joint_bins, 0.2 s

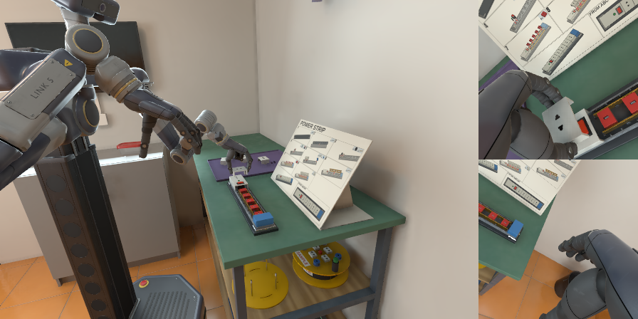R joints 85 81 -42 134 94 -100 35, 322 -261 312, 0 0 -100, 98 17 0, 96, tips 15 -12 123, 21 106 124, 4 106 125, -13 107 122, -28 104 102. L joints 31 31 -64 112 0 -102 51, 466 125 103, 0 1 -100, -97 -26 0, 49, tips 15 -13 124, 23 -78 125, 6 -78 125, -10 -42 56, -22 -42 51. Torso joints 559. Base. Camera 484 -765 454, -2 95 -33, 100 0 -6

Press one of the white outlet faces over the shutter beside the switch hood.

128 128 128 128 128 128 128 255 128 128 128 128 128 128 128 128 128 128 128 128 128 128 128 108 133 125 109 127 136 146 92 128 128 128 128 128 128 128 128 128 128 128 128 128 128 128 128 128 128 128
